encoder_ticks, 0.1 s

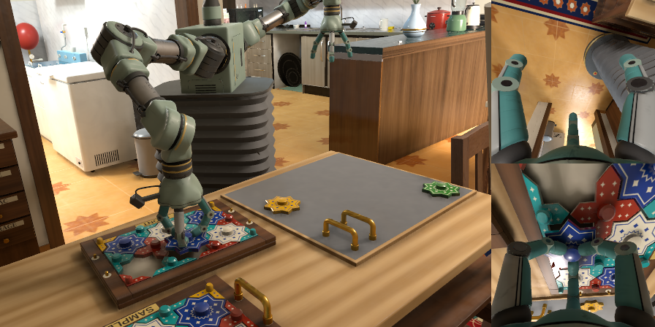R joints 56 114 -96 84 -86 65 25, 109 -729 46, 1 0 -100, -17 99 0, 21, tips 0 -19 132, 15 8 131, -16 10 132. L joints 118 50 -95 112 -109 122 -69, 420 242 299, 0 0 -100, 0 -100 0, 142, tips 0 82 147, 71 -41 147, -71 -41 147. Torso joints 340. Base. Camera 395 -1505 507, -18 92 -34, 98 17 -6
2680,3350,961,3003,1066,2787,2330,21,0,-19,132,15,8,131,-16,10,132,3390,2613,970,3322,808,3436,1267,142,0,82,147,71,-41,147,-71,-41,147,340,0,0,2048

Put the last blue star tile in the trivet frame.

2682,3343,950,2994,1068,2780,2329,6,0,-14,129,8,5,127,-8,5,127,3389,2614,969,3323,807,3435,1267,142,0,82,147,71,-41,147,-71,-41,147,340,0,0,2048
